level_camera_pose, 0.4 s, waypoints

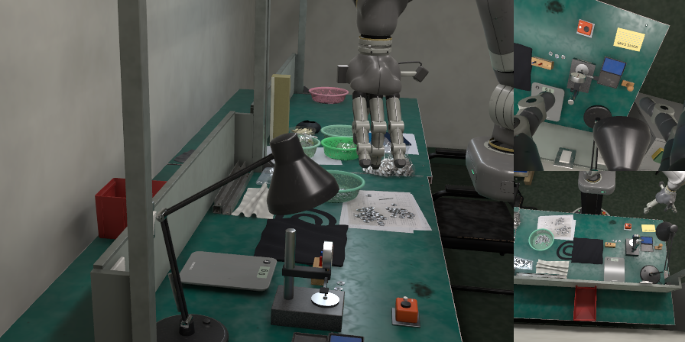R 216 365 1248, 0 100 0, 6 0 -100, 120, tips 0 -75 176, 30 121 161, 0 68 178, -30 121 161. Camera 779, 1 32 95, 100 -2 0
R554591562500600500506500400120t500500500i500500500m500500500r500500500

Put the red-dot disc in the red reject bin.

R557604572500600500533500405092t500511500i500504496m500481500r500504496
